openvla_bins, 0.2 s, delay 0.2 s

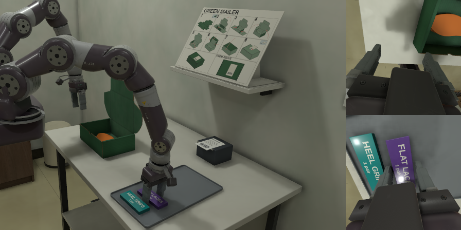R -68 278 1041, -17 88 45, 75 -18 64, 51. L -467 -45 1511, 6 98 21, 61 13 -78, 94. Base. Camera 632, 5 -94 -33

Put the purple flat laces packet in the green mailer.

128 128 128 128 128 128 119 128 128 128 128 128 128 255 128 128 128
